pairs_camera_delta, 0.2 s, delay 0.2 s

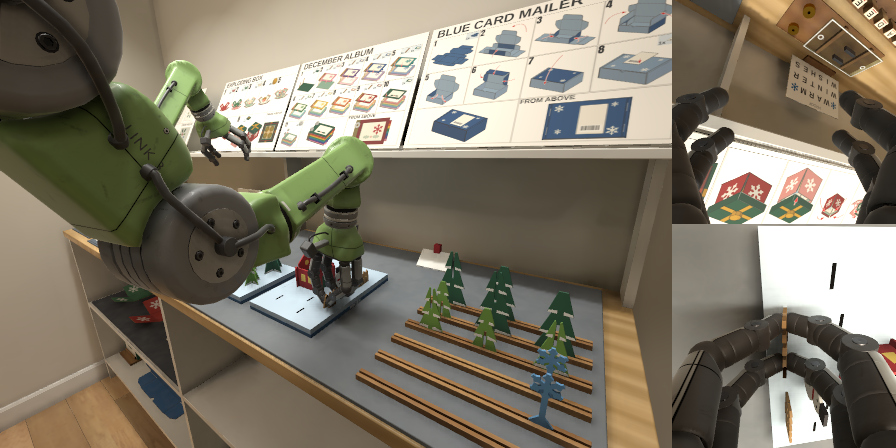R -5 137 603, -8 93 35, -79 -28 55, 0, tips 19 -5 145, 18 7 146, -18 6 146, -18 -6 146. L -326 -213 968, 20 56 80, -98 13 15, 85, tips 18 50 147, 18 -51 146, -18 -51 146, -18 51 146. Base. Camera 348, -5 -96 -27

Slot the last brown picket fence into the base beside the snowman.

R: position x=-4 y=+1 z=+4 rotation rx=-5.1 ry=+1.9 rz=-5.8 thumb thumb_x=+0 thumb_y=+28 thumb_z=-20 index index_x=+0 index_y=-43 index_z=-34 middle middle_x=+0 middle_y=-42 middle_z=-33 ring ring_x=+0 ring_y=+41 ring_z=-33 | L: position x=+1 y=+0 z=-1 grip=-1 thumb thumb_x=+0 thumb_y=-1 thumb_z=+0 index index_x=+0 index_y=+0 index_z=+0 middle middle_x=+0 middle_y=+0 middle_z=+0 ring ring_x=+0 ring_y=+0 ring_z=+0 | base forward=+0 left=+0 turn_left=+0.0
